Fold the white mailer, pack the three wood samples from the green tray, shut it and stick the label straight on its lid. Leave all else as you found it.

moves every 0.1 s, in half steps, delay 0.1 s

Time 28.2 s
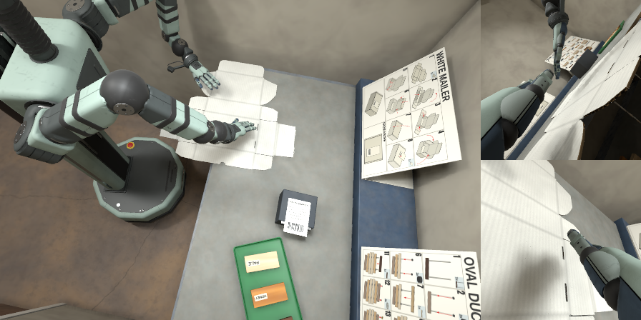C568 R503720358498600498573503568024t547587563i522618584m504629586r485622582e443617332 L474734424539579453449561560024t546413562i523380581m504371586r485378581e440654479

B496494502
B487483506
B478470511
B472461514
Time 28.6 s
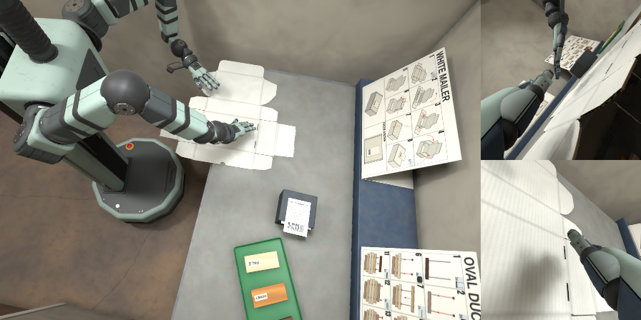C568 R500721356497600497572504569024t547587563i522618584m504629586r485622582e439617327 L471735422539579453448561560024t546413562i523380581m504371586r485378581e434654474

B470458515
B472463514
B480473510
B491487505
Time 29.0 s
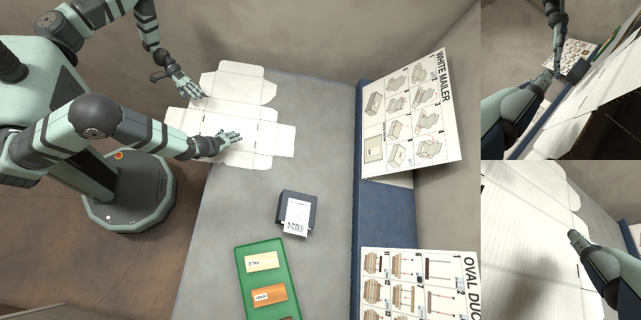C568 R487720344498600498570503572024t547587563i522618584m504629586r485622582e429618315 L455733409542579455446561558024t546413562i523380581m504371586r485378581e419654462

hold
hold
hold
hold
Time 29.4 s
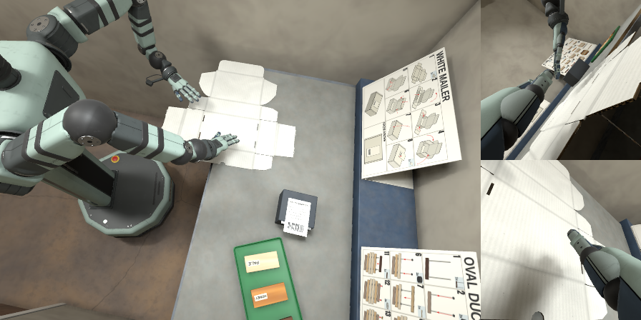C568 R488721344497600497569504572024t547587563i522618584m504629586r485622582e429618315 L456735409542579455446561557024t546413562i523380581m504371586r485378581e418654462

hold
hold
hold
hold
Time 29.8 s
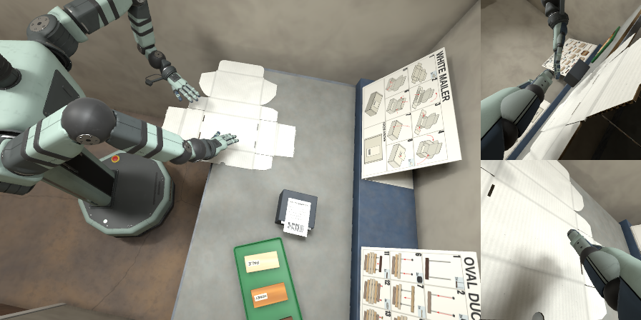C568 R487720344498600497569503572024t547587563i522618584m504629586r485622582e429617314 L455734408542579455446561558024t546413562i523380581m504371586r485378581e418654462

hold
hold
R485512528500496500500e502504498 L474520519494496494500e463540533
R475528558500490500500e505522532 L453542543490492488500e425578561
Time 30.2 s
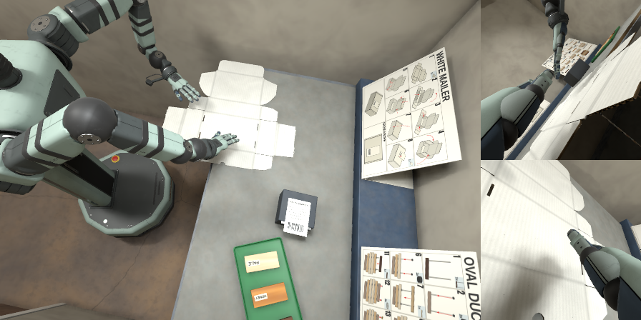C568 R487720344498600497569504572024t547587563i522618584m504629586r485622582e429618314 L455734408542579455446562557024t546413562i523380581m504371586r485378581e416657464

R467538575500488500500e509530538 L441556559488490486500e405594562
R469540575500488500500e514534520 L445556557488492488500e411588540
R477554552500490500500e524548502 L451564547494494496500e430574523
R487568526e526558505 L463570533504494504500e448560509
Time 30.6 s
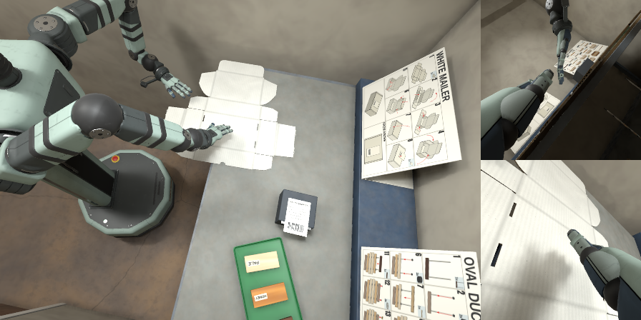C568 R481728360498600497563504578024t547587563i522618584m504629586r485622582e432625319 L444746420552571451449571548024t546413562i523380581m504371586r485378581e398674474

R494558510 L476578520512496512500e466544501
R496538504 L490578512516498516500e488532494
R498526500 L524552500512500512500
R496528498 L562518489
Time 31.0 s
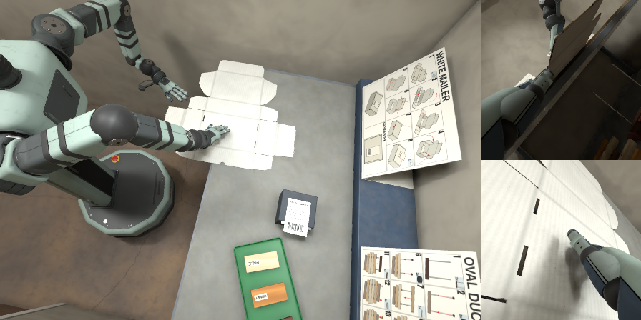C568 R480739362498600498562503578025t547587563i522619583m503630583r485622582e435632320 L440762424546578458442562552024t546413562i523380581m504371586r485378581e395682473

R498526498m500499502 L588500482
Ri500497503 L592498482
Ri500497503m501496505r501499502 L592498484
Ri501499500m500494507 L586494486
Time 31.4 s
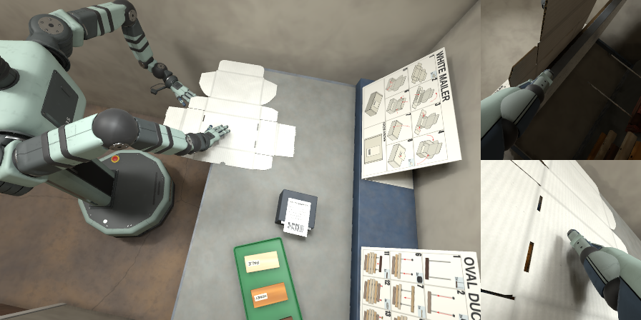C568 R480740362501600501562499578027t547587563i522621581m504633580r485623580e436634319 L457763421545579459442561553024t546413562i523380581m504371586r485378581e403683467

Ri500497502m500494508r500498503 L570474485
Ri501499499m500494507 L554452491
Ri500497502m500493509r500497503 L534440507508504496500
Ri500499498m500492509r500496504 L522440520514510492500
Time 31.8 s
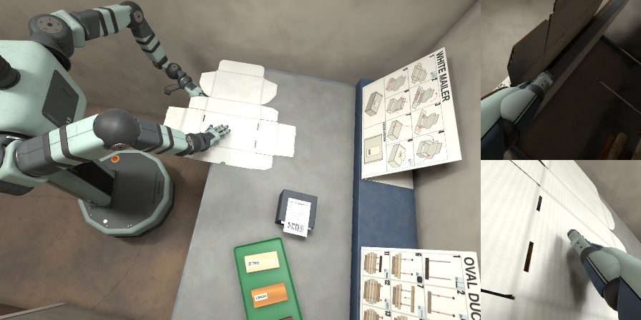C568 R481740362502600501562498578026t547587563i523621581m504632582r485623581e436634319 L471756418546579459442561554024t546413562i523380581m504371586r485378581e408676467

Rm500491509r500497503 L522442516514516494500
Rm500492508r500499501 L528440499512518500500
Ri500499499m501491510r500498502 L528434479510516512500m499498498
R488514492492498510500m501492509 L523432462512512520500
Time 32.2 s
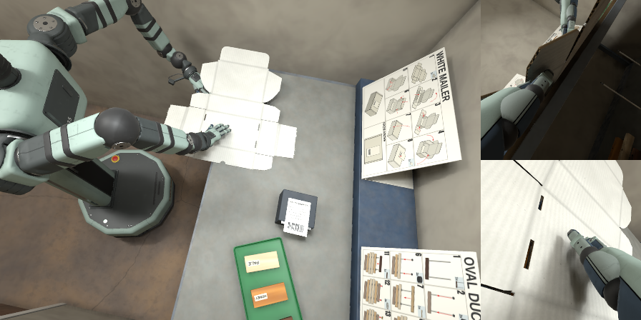C568 R481740363502600501562499578027t547587563i522621578m503633580r484623580e436634319 L476746421542583463449556566022t546413562i523383585m504374588r485378581e409664469

Ri501499501m502492510r501497504 L513442458512504520500t502501500i500496496m500498497
Rm502491511 L505456460510498518500t502500500m500496495
Ri501500502m502490511r502496505 L499468464508496518500t502500499i501495494m500499499
Rm502489512r502495505 L499470462510496518500t499499499i502495494
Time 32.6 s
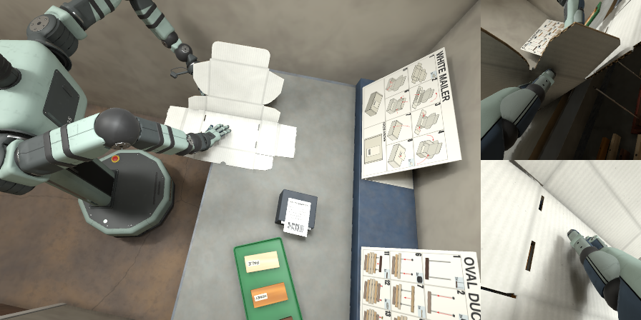C568 R481740362501600500562499578027t547587563i523621578m503633580r484624580e436633319 L477736415529590469443543571025t549414563i521383585m503370584r485378581e411651468

Ri500499503m503488513 L491474450518494522500t497498499i502495494
L483478436524492524500t498498499i502495494m500501501
Rm503488513r502496505 L479490430527492527500i504495494
Ri500498502m503488513r502496505 L481504436526494525500t497499500i504496495
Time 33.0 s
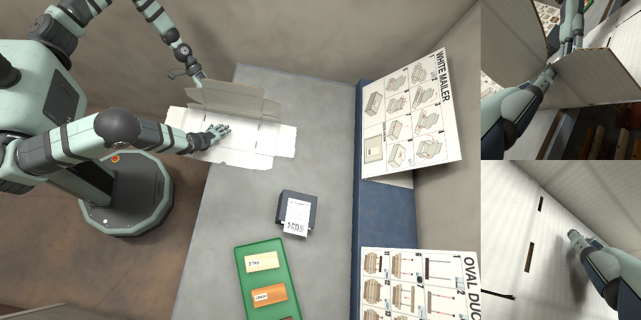C568 R481740362501600501562499578027t547587563i523621580m503632581r485622581e436633319 L475732406516597482434524572025t548413562i520379580m503371586r485378581e416638460

Rm503487514 L487506458518496516500i505498497
Ri500498503m503486514r502495505 L490504488i505499499
R490516496i499498504m503485515 L477502532t501500500m501500499
Ri499497504m503485515 L463502567i506500500
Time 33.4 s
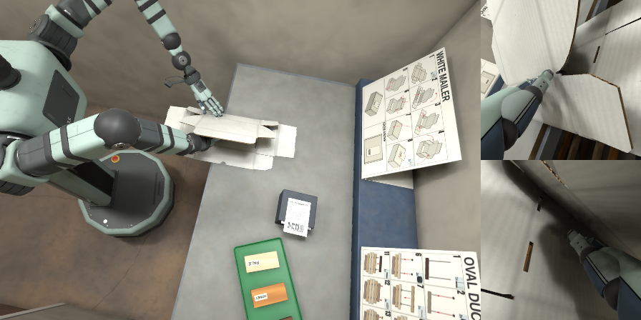C568 R481740362502600501562498578026t547587563i523621581m503631582r485622582e436633319 L472732401508599492430511571027t546412562i521375575m503371585r485378581e418634457

Ri499498502m503485515r502496505 L454502587i504504504m501500500
R488514494m502484515r502495505 L450500587i503504505
R488494494m502483516r501496504 L435500573502502502500i501504504
R486474488 L421498556i498501501e417500550
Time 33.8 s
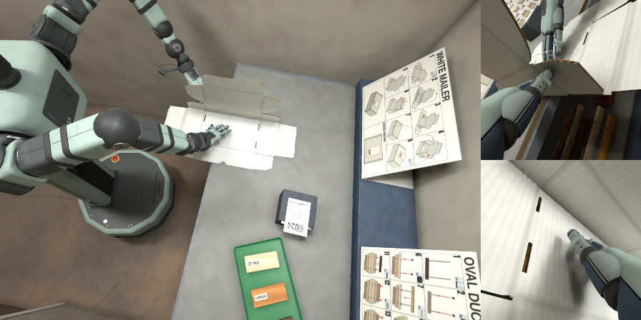C568 R481739363501600501562498578025t547587563i523620582m503630584r486620583e435632319 L463733418508599492431511571024t547413562i526380582m504371585r485378581e404634468

R475462461i500501500m503484514r501498502 L409498542502500500500i497500500
R461458431i500501499m502487510r499503497 L403496532502500500500i497500500
R456456415i500501499m500492506r499504496 L404490516506502504500i498500500
R456460413500500500500m498507495 L416480498512502510500i500497496e478442486
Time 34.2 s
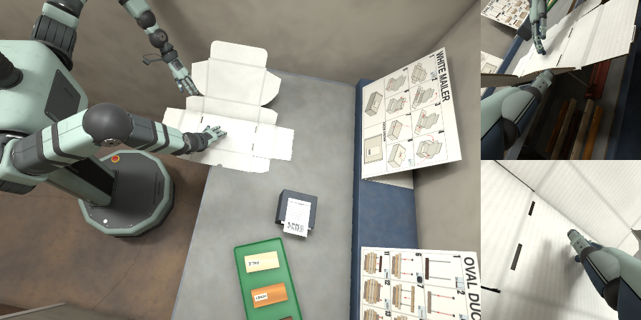C568 R476732354498600498562503579017t547587563i522620583m506613599r486619584e431621313 L444732427507599493431510572023t547413562i522383585m504371585r485378581e386633476

R454474413506500496500i500499500m498512490 L449466469520504516500e533412449
R450490415514500490500m498512490 L479454442524504522500e568404421
R449512425522502484500i500499500m499508492 L497450424526506525500
R451526437526502481500i500504495m500505494 L506448422526506525500i500501500
